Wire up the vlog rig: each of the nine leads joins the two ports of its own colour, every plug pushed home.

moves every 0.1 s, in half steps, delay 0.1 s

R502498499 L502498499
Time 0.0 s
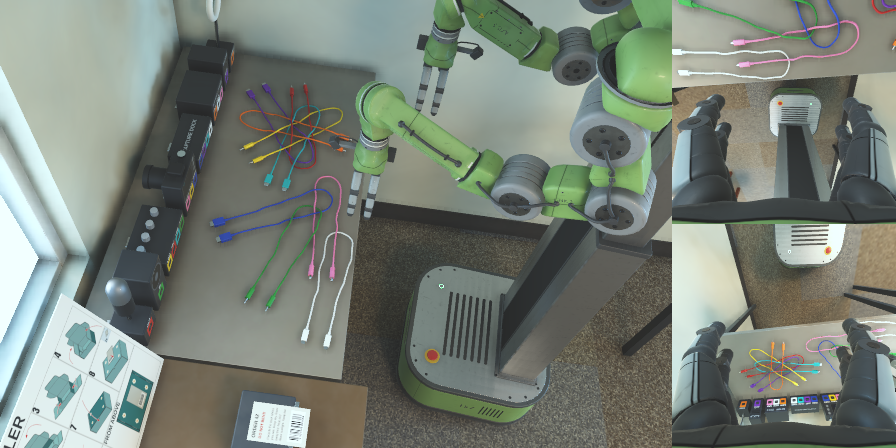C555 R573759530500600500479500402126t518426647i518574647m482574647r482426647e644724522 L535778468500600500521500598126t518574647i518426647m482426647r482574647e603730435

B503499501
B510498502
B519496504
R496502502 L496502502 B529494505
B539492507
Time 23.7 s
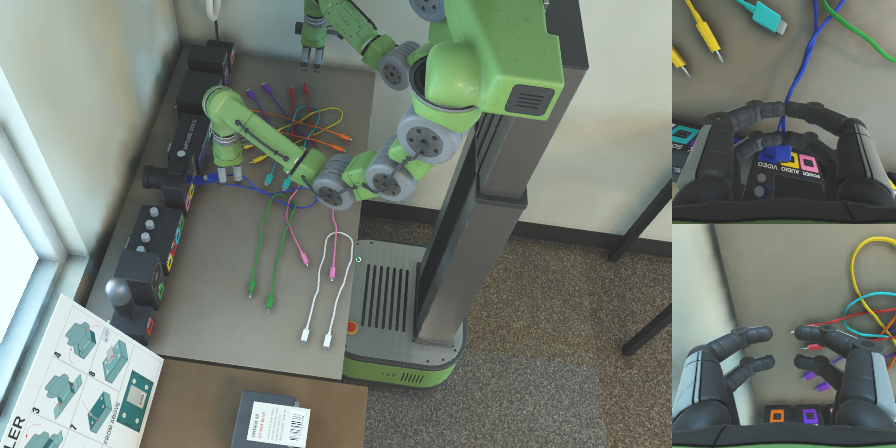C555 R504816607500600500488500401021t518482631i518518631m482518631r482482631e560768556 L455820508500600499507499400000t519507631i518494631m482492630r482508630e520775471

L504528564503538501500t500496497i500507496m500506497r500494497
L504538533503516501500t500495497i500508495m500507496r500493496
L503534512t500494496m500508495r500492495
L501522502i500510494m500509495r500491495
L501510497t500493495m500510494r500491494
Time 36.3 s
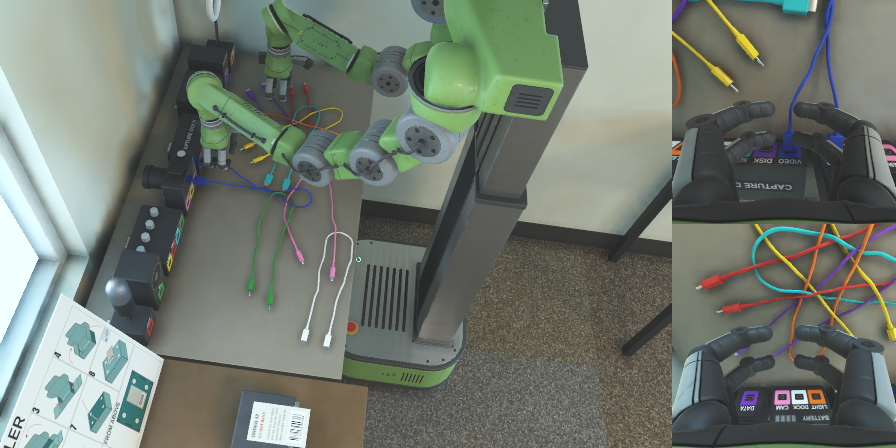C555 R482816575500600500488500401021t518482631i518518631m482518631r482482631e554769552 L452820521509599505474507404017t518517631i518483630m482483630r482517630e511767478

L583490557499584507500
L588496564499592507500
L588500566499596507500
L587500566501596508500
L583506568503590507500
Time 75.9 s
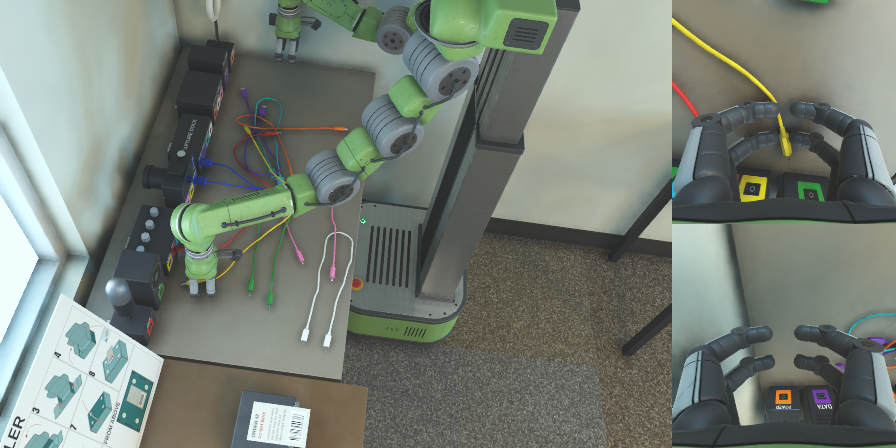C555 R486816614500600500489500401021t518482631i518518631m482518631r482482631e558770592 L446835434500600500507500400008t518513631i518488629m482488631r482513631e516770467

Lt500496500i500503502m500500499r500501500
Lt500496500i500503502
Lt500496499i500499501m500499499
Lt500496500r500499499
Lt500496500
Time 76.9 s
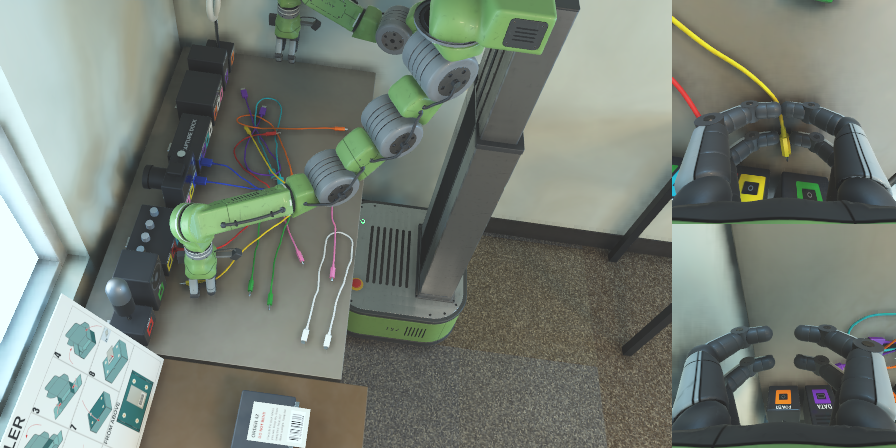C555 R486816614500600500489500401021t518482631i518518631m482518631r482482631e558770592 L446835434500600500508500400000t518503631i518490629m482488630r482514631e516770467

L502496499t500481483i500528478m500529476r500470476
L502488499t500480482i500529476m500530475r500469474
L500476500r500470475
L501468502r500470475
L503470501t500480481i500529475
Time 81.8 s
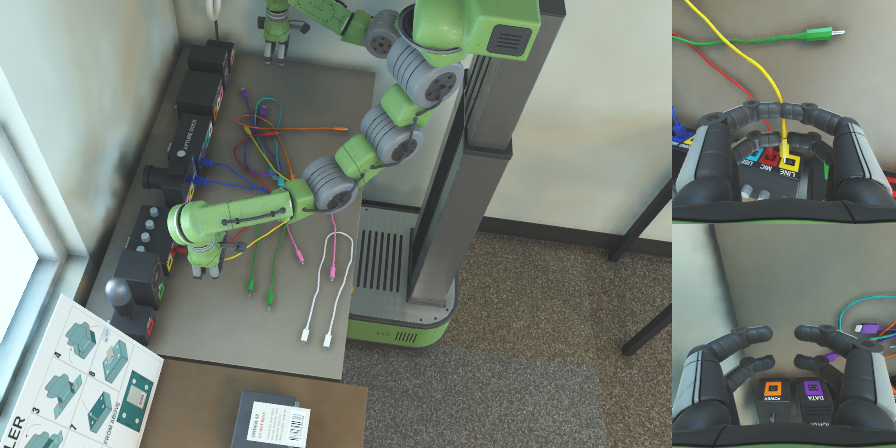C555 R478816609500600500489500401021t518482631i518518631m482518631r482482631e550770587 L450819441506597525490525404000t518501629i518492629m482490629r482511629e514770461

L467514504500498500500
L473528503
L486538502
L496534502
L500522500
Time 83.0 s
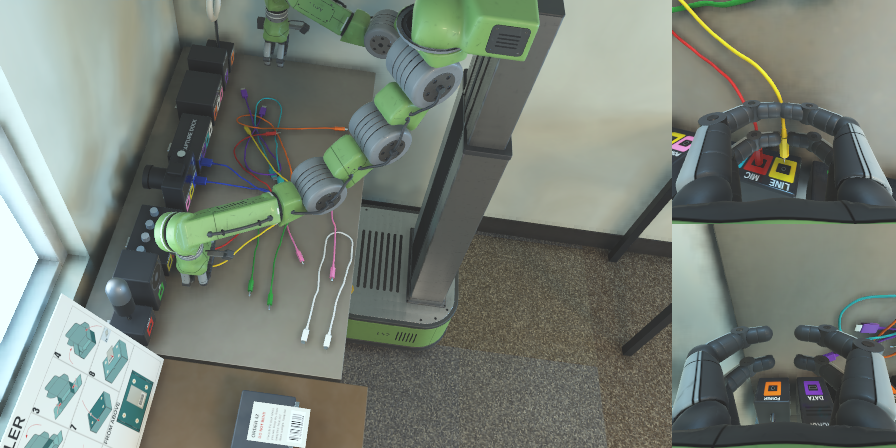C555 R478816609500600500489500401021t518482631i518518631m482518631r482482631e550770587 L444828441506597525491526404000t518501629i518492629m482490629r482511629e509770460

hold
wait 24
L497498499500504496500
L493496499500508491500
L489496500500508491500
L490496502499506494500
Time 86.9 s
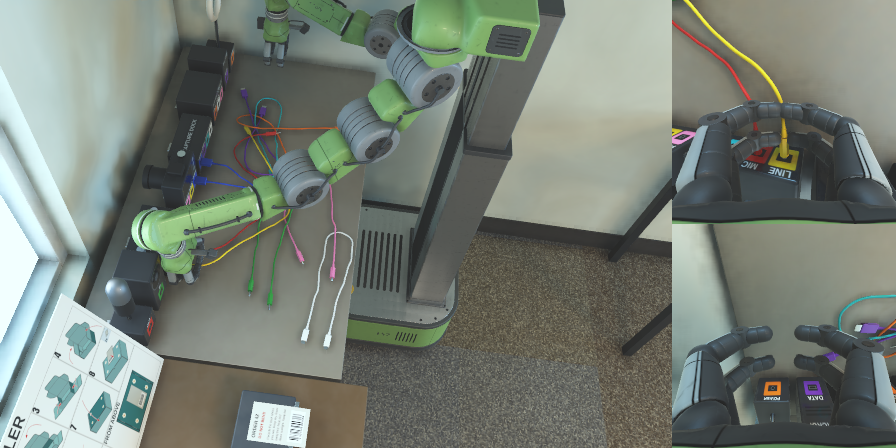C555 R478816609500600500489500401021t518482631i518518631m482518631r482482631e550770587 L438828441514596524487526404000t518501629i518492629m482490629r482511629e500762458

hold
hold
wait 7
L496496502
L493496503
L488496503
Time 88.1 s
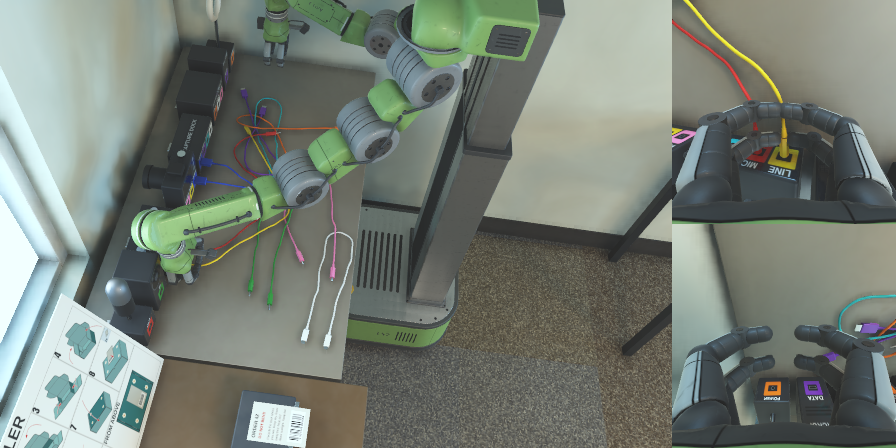C555 R478816609500600500489500401021t518482631i518518631m482518631r482482631e550770587 L438828441514596524487526404000t518501629i518492629m482490629r482511629e499761458

L486496504
L484494503
L484492503m500530474
hold
hold
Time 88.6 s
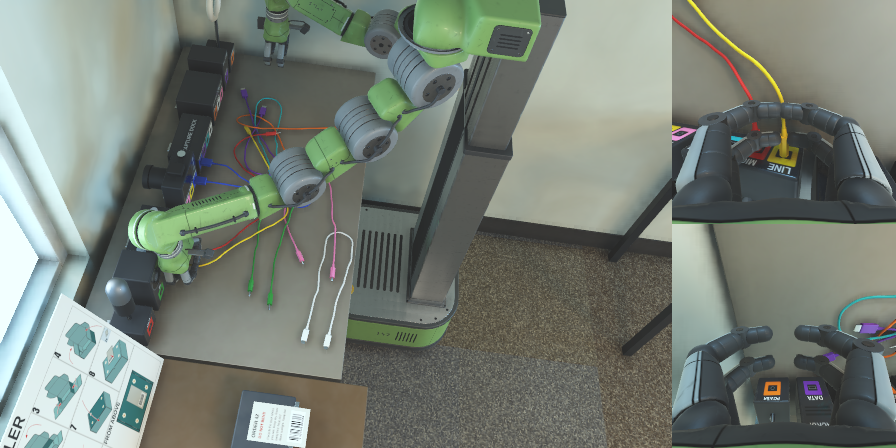C555 R478816609500600500489500401021t518482631i518518631m482518631r482482631e550770587 L436828442514596525487526404000t518501629i518492629m482490629r482511629e497759458

hold
R496500495500490500500 L496492502i500529476m500530475
R495500489500476500500 L504492500t501489489i500522484m500523483r500477483
R494500476500452500500 L504492500t501504498i500506496m500507495r500492495
R497500469500434500500 L504490500t500515501i500493501m500494500r500504500
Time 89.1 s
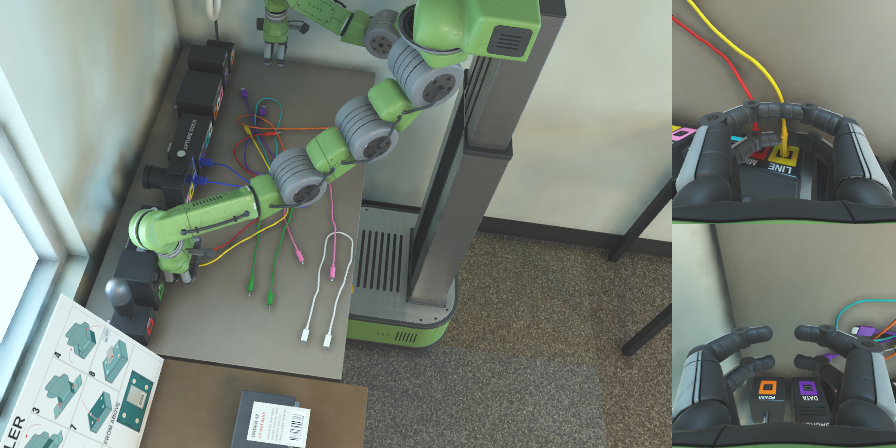C555 R478816608500600500496500400021t518482631i518518631m482518631r482482631e550769587 L437828442513596524487526404000t518501629i518492629m482491630r482511630e498760458

R505498463500422500500 L511484500t500514502i500490502m500492501r500506501
R517498464500416500500 L520476500i500490503m500491501r500506501
R530500465498414501500 L522464499t500504501m500495501
R543500468498414501500 L523450497496500502500m500499500r500501500
R547500468500414500500 L545450489493500503500
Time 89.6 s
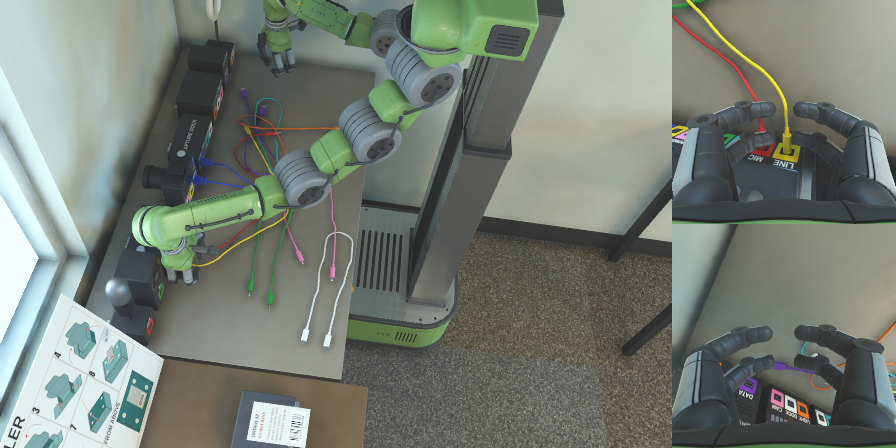C555 R480816599500600500560500420021t518482631i518518631m482518631r482482631e554767584 L439823441513596524487526404017t519517631i518484630m482482630r482517631e501762459

R547500468500414500500 L577460481489498505500
R546500466500414500500 L600478473485498507500
R546498466498414501500 L610490471484498507500
R545498464498414501500 L616500470484498507500
R544500461500414500500 L616502470484496507500
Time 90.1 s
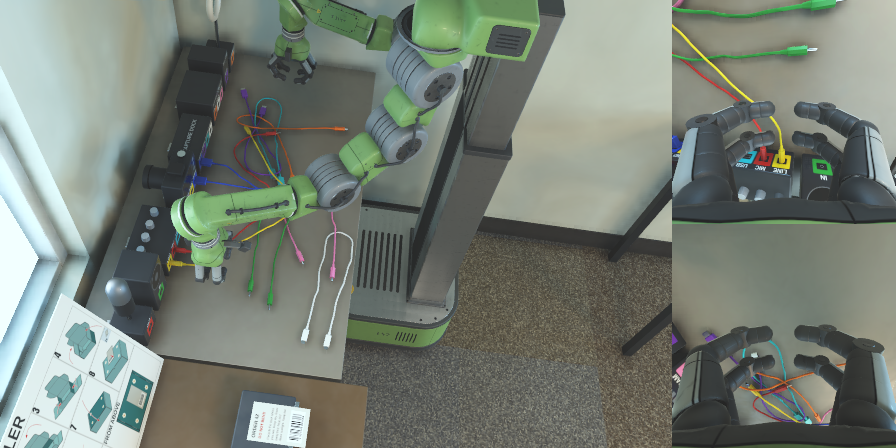C555 R492816589499600500600501491021t518482631i518518631m482518631r482482631e570764582 L460815435506599513487513402018t518517631i518483630m482483630r482517630e524772465

R543502459500414500500e542498501 L614504471483496506500
R545500458500416500500 L606502472485498505500
R546500455500416500500 L581502479490500502500
R547500453500414500500e536528512 L555502486494500501500e542478525
R549502452499414498500e532542517 L528502494e524472515
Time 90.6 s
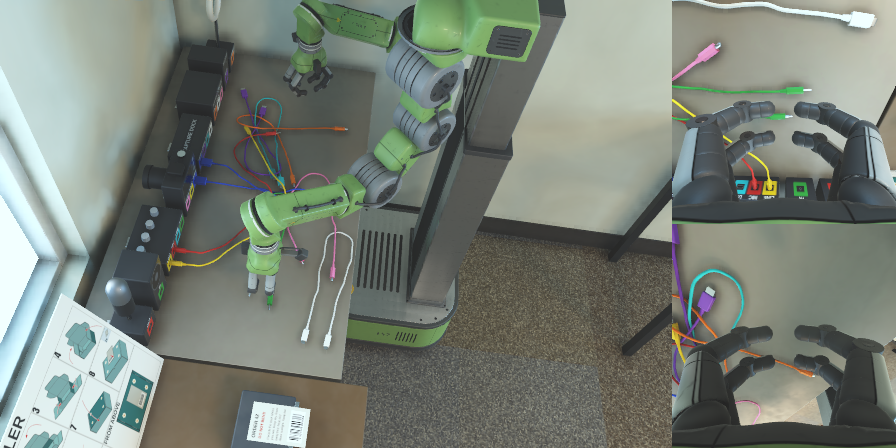C555 R503816578499600501578500563021t518482631i518518631m482518631r482482631e581764583 L485815428499600501489501401018t518517631i518483630m482483630r482517630e543776473

R548504450499414498500e531526519
R551514449499416498500e531516526 Le500500500
R551524449499420498500
R547538457497436499500
R538544468498454501500
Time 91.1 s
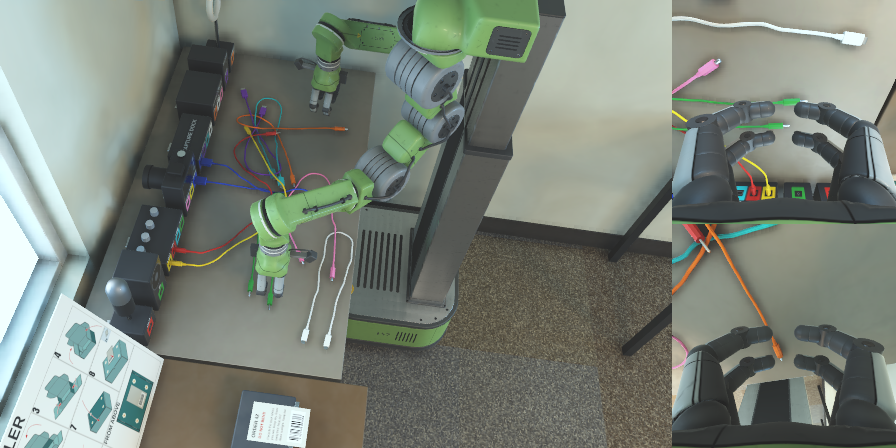C555 R516819565500600501515499599021t518482631i518518631m482518631r482482631e588769590 L487816427500600500489500401018t518517631i518483630m482483630r482517630e544774474

R524538480498476501500
R512526492500490500500
hold
hold
R500500500
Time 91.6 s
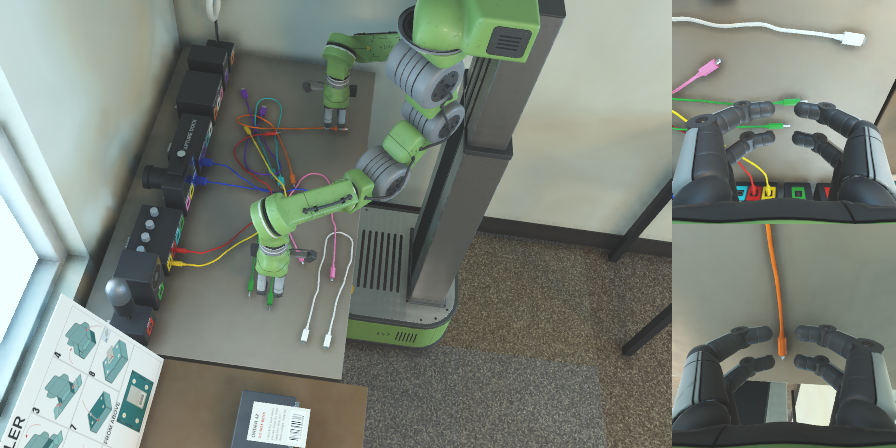C555 R520826561500600500499500600021t518482631i518518631m482518631r482482631e590771593 L487816427500600500489500401018t518517631i518483630m482483630r482517630e544774474

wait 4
R501500502 L500500500
hold
hold
hold
R500502500
R497508497
R496518495499500498500
R496526495
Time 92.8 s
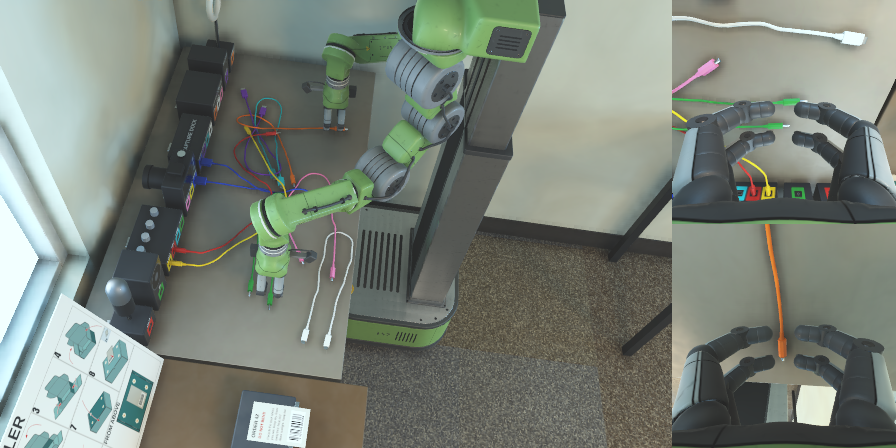C555 R519828561500600500499500600021t518482631i518518631m482518631r482482631e589771592 L487816427500600500489500401018t518517631i518483630m482483630r482517630e544774474

R499530498
R502530499
R503522501
R501514502
hold
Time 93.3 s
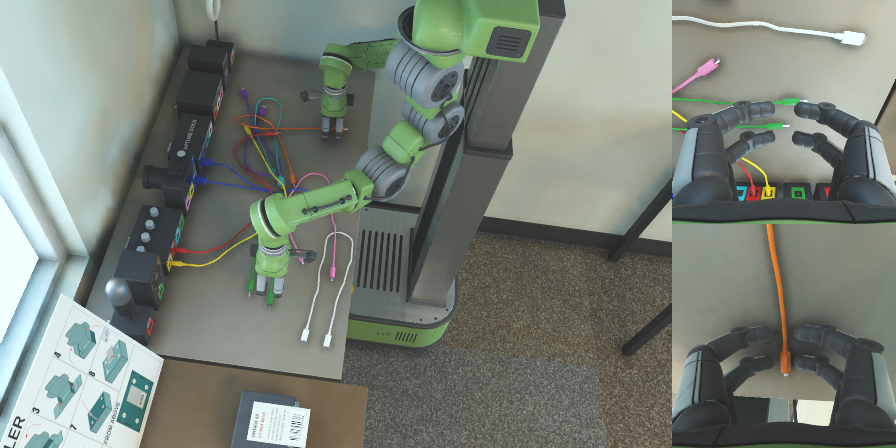C555 R519834560501600500500500600021t518482631i518518631m482518631r482482631e589773592 L487816427500600500489500401018t518517631i518483630m482483630r482517630e544774474

hold
hold
R500502500t500506500i500495500m500495500r500505500
hold
Rt500505500i500495500m500495500r500505500e503512501
R503502501t500503500i500495500m500495500r500505500
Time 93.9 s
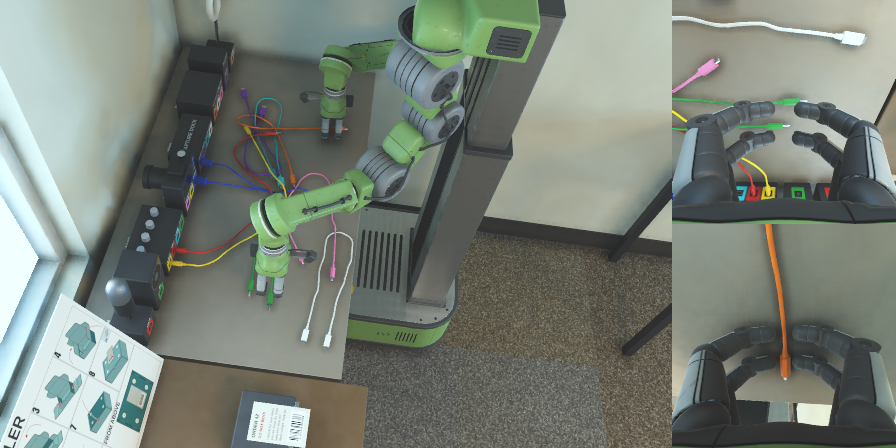C555 R519835560500600500500500600012t518487631i518515630m482515631r482485631e589774592 L487816427500600500489500401018t518517631i518483630m482483630r482517630e544774474

Rt500502500i500495500m500495500r500505500
Rt500503500i500495500m500499500r500502500
Rt500503500i500495500m500501500r500499500
Rt500504500i500495500
Rt500504500i500495500
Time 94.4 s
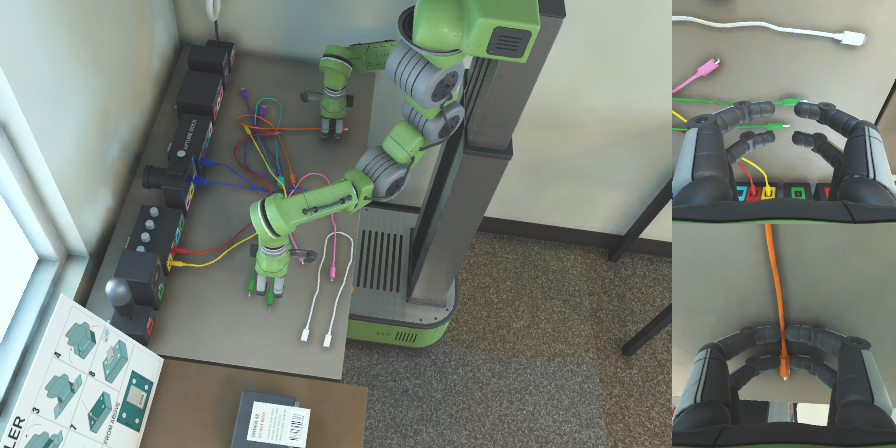C555 R519835560500600500499500600001t518491631i518508631m482513631r482487631e589774592 L487816427500600500489500401018t518517631i518483630m482483630r482517630e544774474

Rt500504500i500495500
Rt500504500i500494500
Rt500508494i500487491m500487493r500513493
Rt500516487i500475480m500475483r500525483
Rt500522480i500468469m500469474r500532473
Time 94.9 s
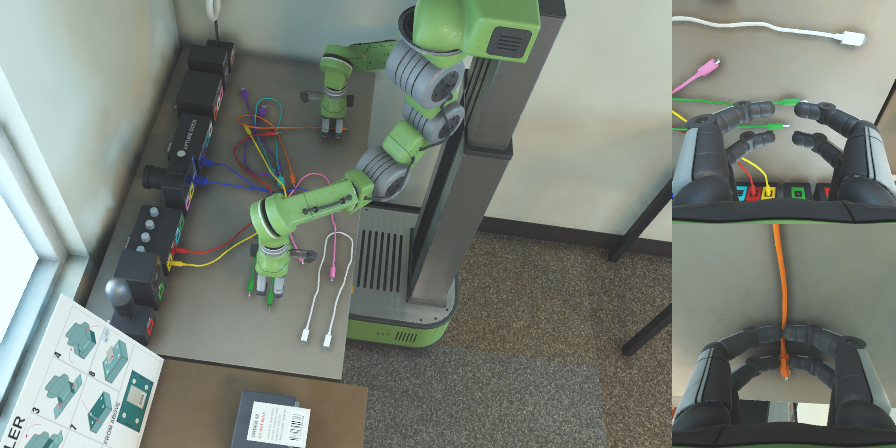C555 R519835560500600500500500600000t518493631i518507631m482511629r482489630e589774592 L487816427500600500489500401018t518517631i518483630m482483630r482517630e544774474

R501494502t500521482i500469471
R501482502r500530475
R497464503500506500500
R491450510500514500500i500470473m500470476
R476442524500534500500
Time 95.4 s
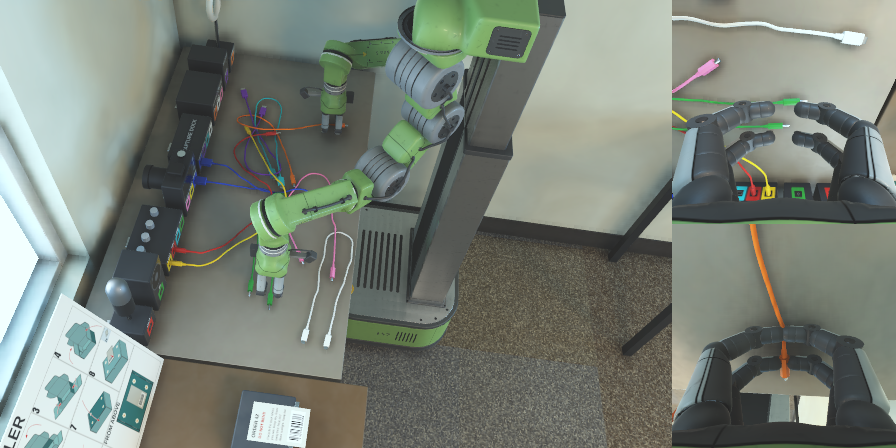C555 R519830561500600500502500600000t519495629i518505629m482510629r482490629e589773592 L487816427500600500489500401018t518517631i518483630m482483630r482517630e544774474

R461444539500554500500
R449458551500572500500
R443474558500580500500
R441488559502586499500
R443496558502586499500
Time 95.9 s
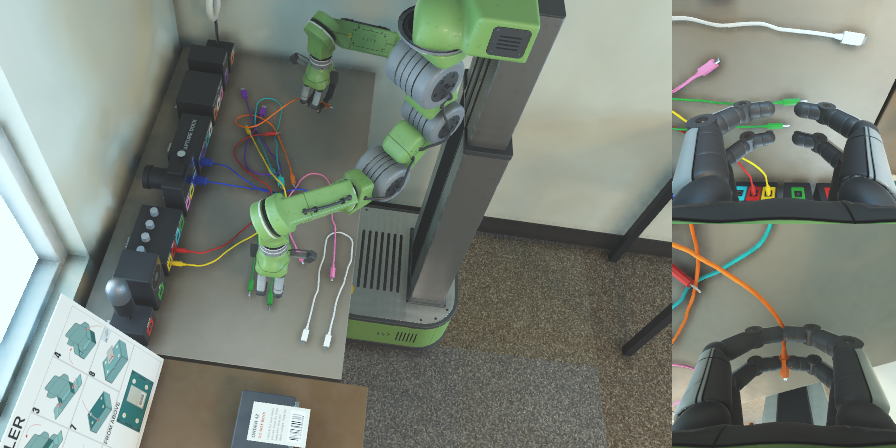C555 R506820574500600499561501579000t518495629i518505629m482510629r482490629e580773584 L487816427500600500489500401018t518517631i518483630m482483630r482517630e544774474

R447500557502586499500
R448500556500586500500
R449498553500586500500
R450498551500586500500
R450500551502586499500
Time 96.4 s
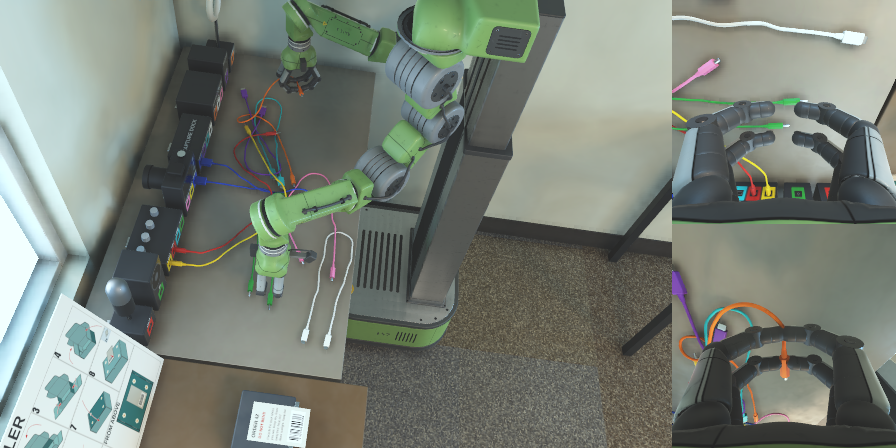C555 R493820586500600498598500522000t518495629i518505629m482510629r482490629e569776582 L487816427500600500489500401018t518517631i518483630m482483630r482517630e544774474

R450500549502586499500
R450500544503586501500
R451498542501586502500
R451498542501586502500
R452498544500586500500
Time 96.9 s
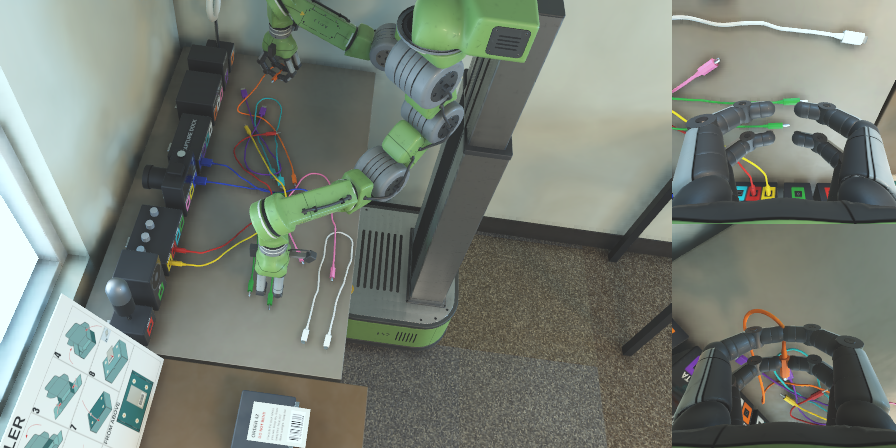C555 R480820598500600499585499448000t518495629i518505629m482510629r482490629e554778584 L487816427500600500489500401018t518517631i518483630m482483630r482517630e544774474

R454498545500586500500
R458498547500586500500
R460500548501586502500
R460502548503584501500
R463508545502574499500
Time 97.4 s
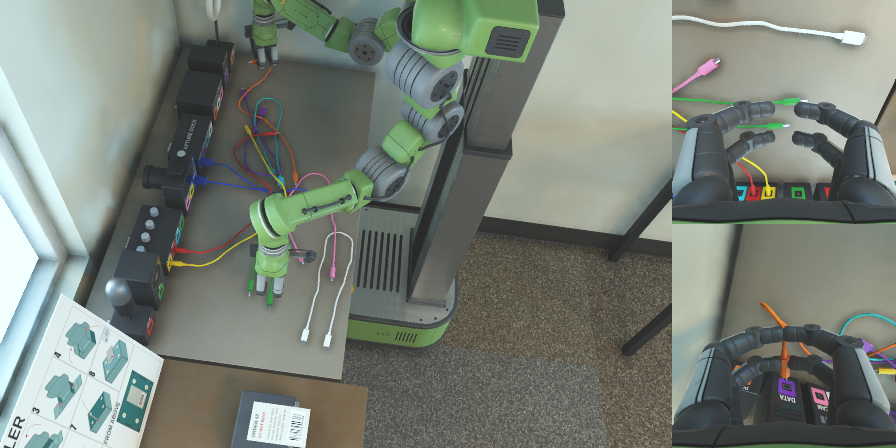C555 R467820611500600499518499402000t518495629i518505629m482510629r482490629e539779590 L487816427500600500489500401018t518517631i518483630m482483630r482517630e544774474

R467518539500558500500
R479534527501534502500
R489540516501516502500
R500534509
R502522505
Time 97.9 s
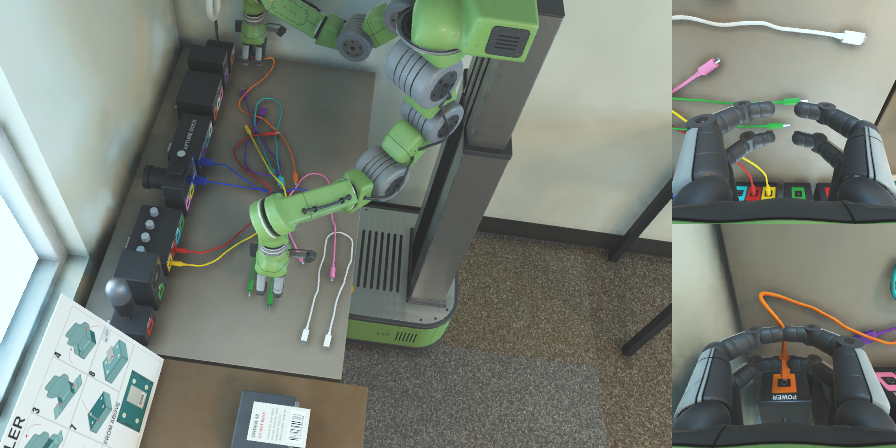C555 R462827618500600500489500401000t518495629i518505629m482510629r482490629e534779593 L487816427500600500489500401018t518517631i518483630m482483630r482517630e544774474

R503512503
hold
hold
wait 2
R496498500
R488496499
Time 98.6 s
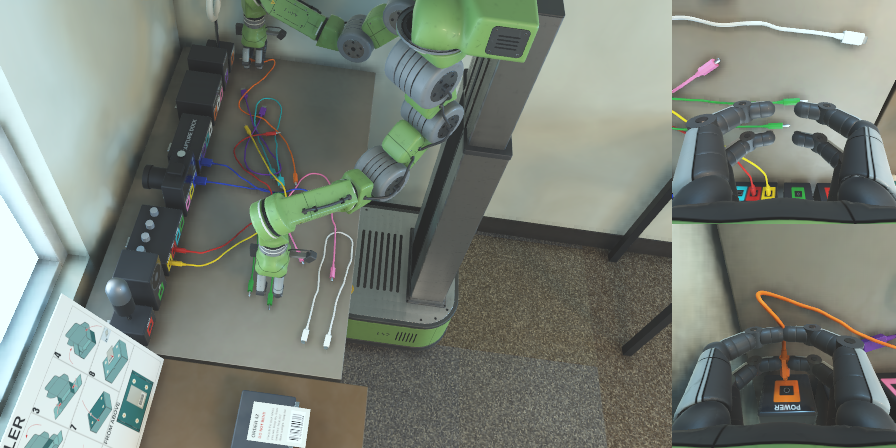C555 R462830618500600500489500401000t518495629i518505629m482510629r482490629e534780593 L487816427500600500489500401018t518517631i518483630m482483630r482517630e544774474

R487496499501502502500
R487498499
R487498501
R487498501
R487498501
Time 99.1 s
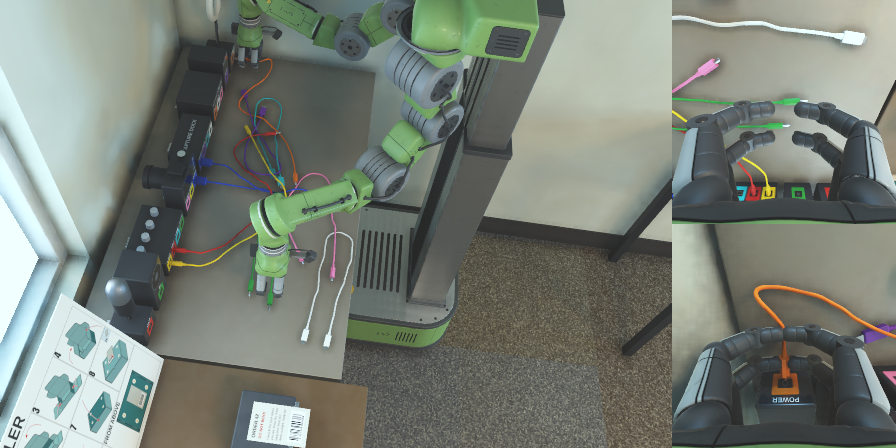C555 R459829618499600500488500401000t518495629i518505629m482510629r482490629e531779594 L487816427500600500489500401018t518517631i518483630m482483630r482517630e544774474

R487498501
R489498500
R487498501500500500500
R486496502
R484494503
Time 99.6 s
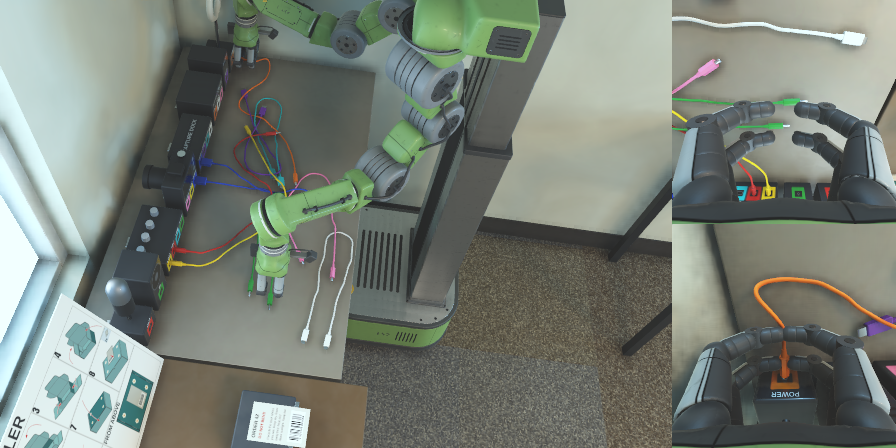C555 R456829618500600500488500401000t518495629i518505629m482510629r482490629e528777595 L487816427500600500489500401018t518517631i518483630m482483630r482517630e544774474

hold
hold
hold
hold
hold
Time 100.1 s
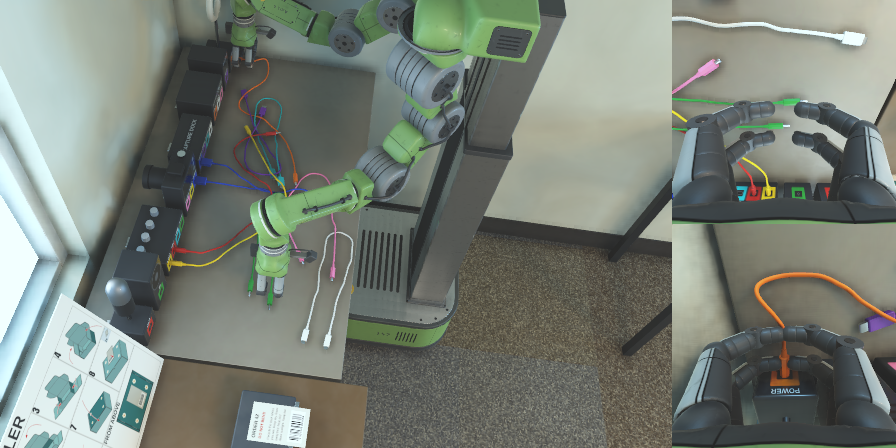C555 R455829619499600500488500401000t518495629i518505629m482510629r482490629e527777595 L487816427500600500489500401018t518517631i518483630m482483630r482517630e544774474

R500496500t500520484r500530476 L498498501500486500500t500501500i500499500m500499500r500501500
R504496500t500513489i500478482m500477484r500523484 L495500502500470500500
Rt500500497i500496495m500493495r500507495 L489500509500446500500
R504494498t500490501i500510501m500505501r500495501 L484498518500424500500
R502488495t501489501i500514501m500507501r500493501 L480498524500410500500
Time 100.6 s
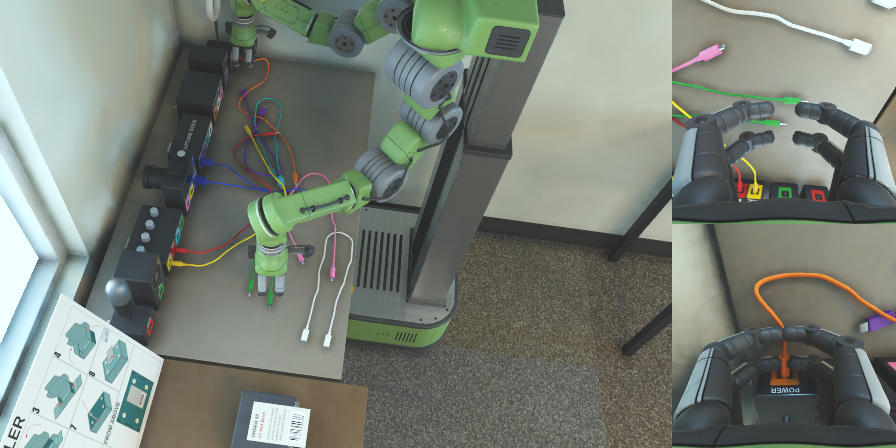C555 R455829619499600500488500401000t518493630i518505629m482510629r482489629e528777595 L485816428500600500509500400019t518518631i518482631m482482630r482518631e543775474

R502480490t501489502i500514502m500508502r500493502 L478498525500406500500e490504502
R507468492t500495501i500507501m500505501 L476500526500406500500e489500500
R517456494t500499500i500501500m500501500r500499500 L474502525501406502500e489502500
R542450490t500502500e527506492 L472510521501404502500
R568454481m500499500e548514485 L473520519500406500500
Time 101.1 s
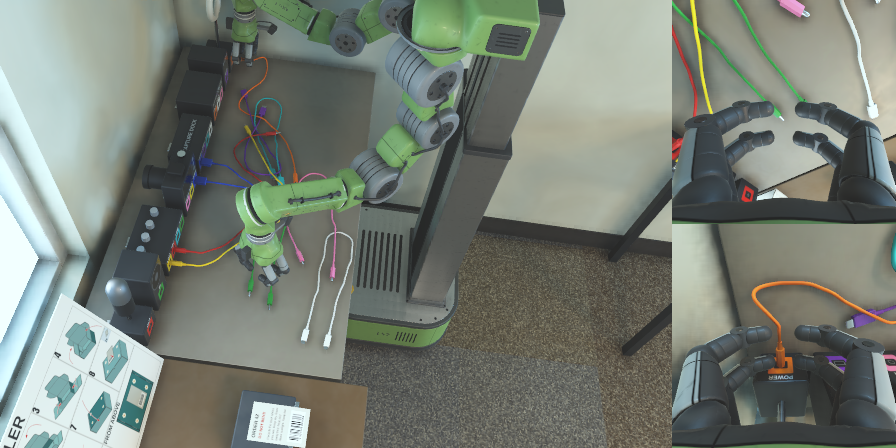C555 R457821617499600500488500401021t519481631i518518631m482518631r482482631e531776593 L478816435500600500584500445020t518518631i518482631m482482630r482518631e540777474

R588468472499498498500 L476536515500422500500
R591480468 L482542513501442502500
R576494475e564500480 L488540508501468502500
R550500484e542492486 L495526504501486502500
R525502493e521490493 L499512503e503502501
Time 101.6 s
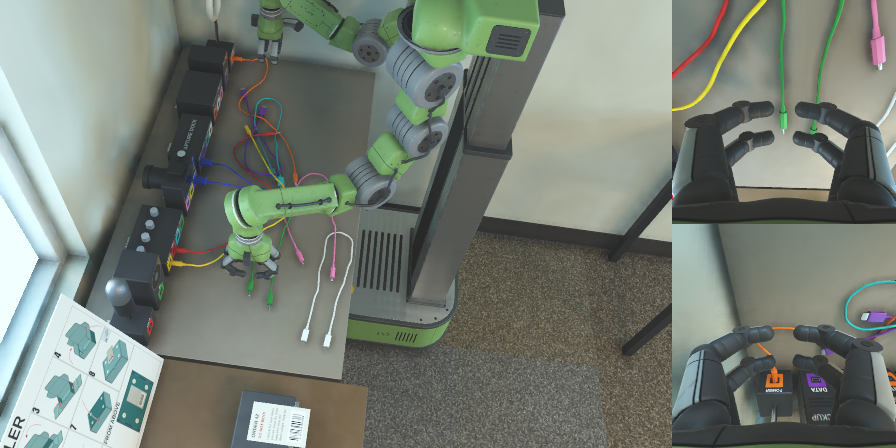C555 R476815610499600500489500401019t519483631i518517630m482517631r482482630e547778588 L473825438500600500600500494020t518518631i518482631m482482630r482518631e538782474

hold
hold
L502498499
hold
hold
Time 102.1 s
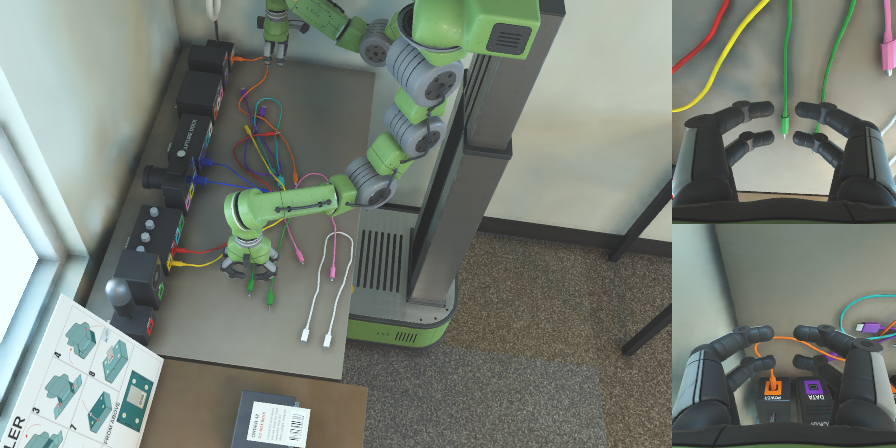C555 R478816610500600500489500401018t519483631i518517630m482517631r482482630e548778588 L473826438500600500600500495020t518518631i518482631m482482630r482518631e538782474

R504498498 L504498498
hold
hold
hold
L503502501
L503508501
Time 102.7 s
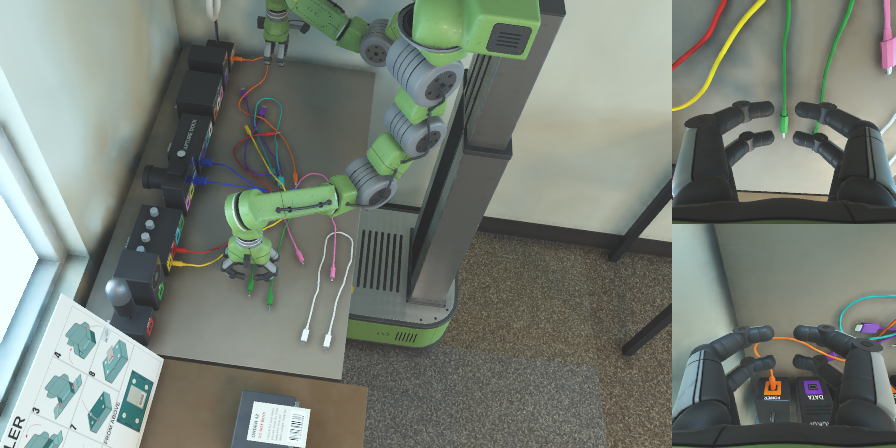C555 R478816610500600500489500401018t519483631i518517630m482517631r482482630e548778588 L473827438500600500600500495020t518518631i518482631m482482630r482518631e539782474

L503518501497498499500
L503526501
L503530501
L503530501
L503522501
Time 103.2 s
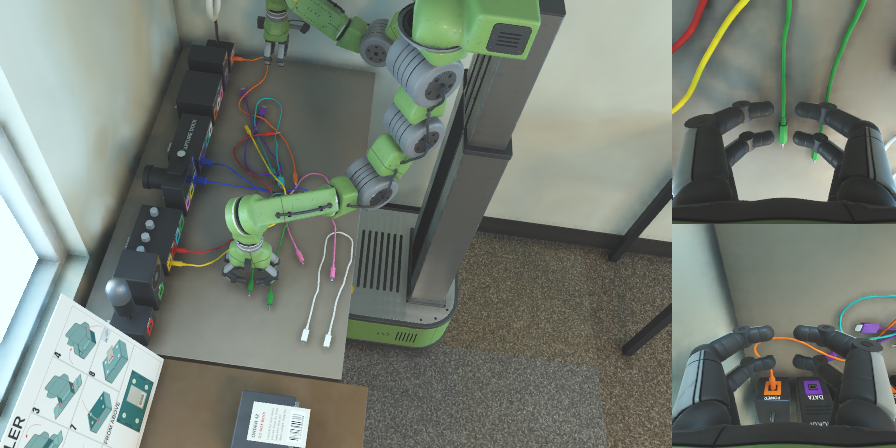C555 R478816610500600500489500401018t519483631i518517630m482517631r482482630e548778588 L473833438501600499600499496020t518518631i518482631m482482630r482518631e540784475

L503514501
hold
hold
L503502501t500497500i500502500m500503500r500497500
Lt500495500i500505500m500505500r500495500
hold
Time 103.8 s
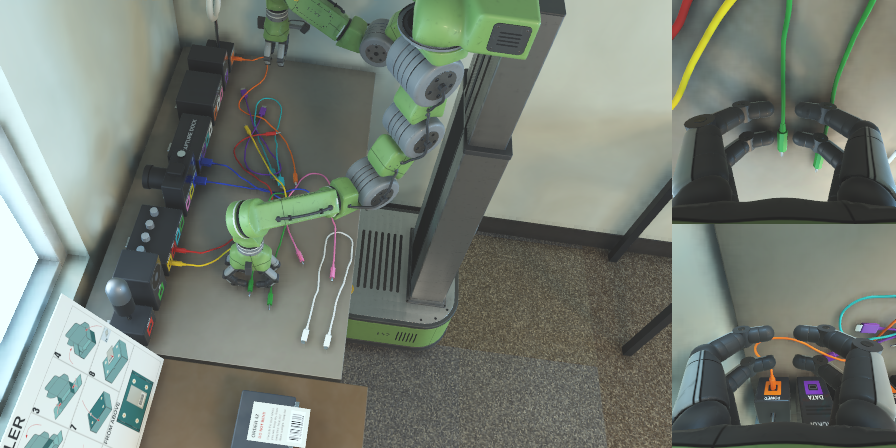C555 R478816610500600500489500401018t519483631i518517630m482517631r482482630e548778588 L473835438500600499600500496017t518517630i518483630m482483630r482517630e540784475

L502502499t500496500i500504500m500505500r500495500
Li500504500m500505500r500495500
Lt500497500i500504500r500495500
Lt500497500i500504500m500499500r500501500
Lt500497501i500504501r500501500
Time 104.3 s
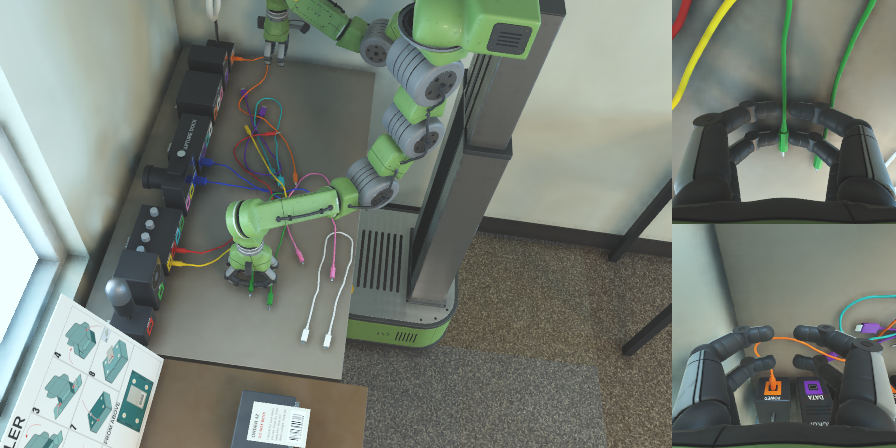C555 R478816610500600500489500401018t519483631i518517630m482517631r482482630e548778588 L473835438500600499600500496005t518511630i518490630m482488631r482512631e540784475

Lt500496501i500504501
Lt500496500i500504500
L503504501t500496500i500505500
Lt500496500i500506500
Lt500497497i500507496m500506497r500493497
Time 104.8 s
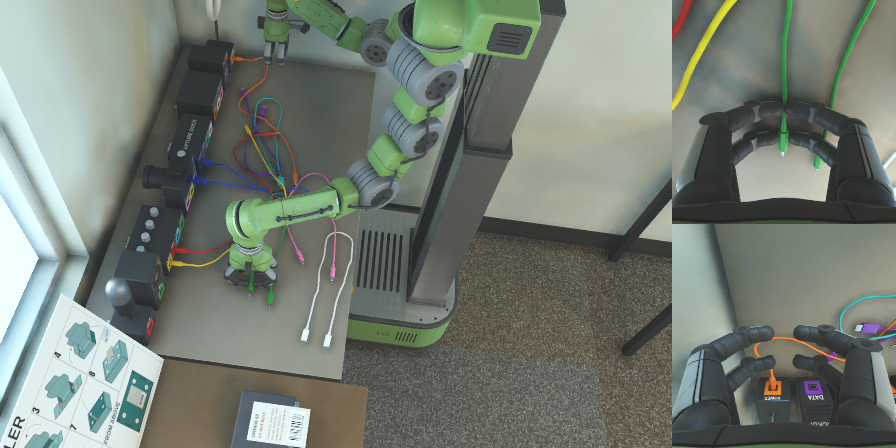C555 R478816610500600500489500401018t519483631i518517630m482517631r482482630e548778588 L473835438500600499600500496000t518508631i518492631m482486630r482513631e540784475

L503504501t500488491i500519486m500519488r500480488
L503496501t500480483i500529474m500529478r500471477
L500482500t500478482i500530472m500530475r500470474
L497458497500508500500i500529474r500471475
L491442495500520500500t500481484r500471476
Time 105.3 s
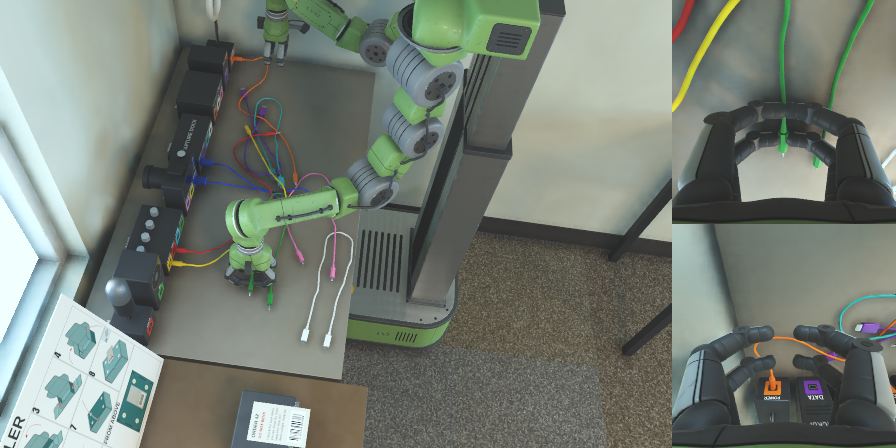C555 R478816609500600500489500401018t519483631i518517630m482517631r482482630e548778588 L473833438500600500600500495000t519504629i518496628m482489628r482510629e539783475

L477438488500542500500m500530477
L463444481500566500500
L452460476500584500500
L446478472500592500500
L444492468500594500500
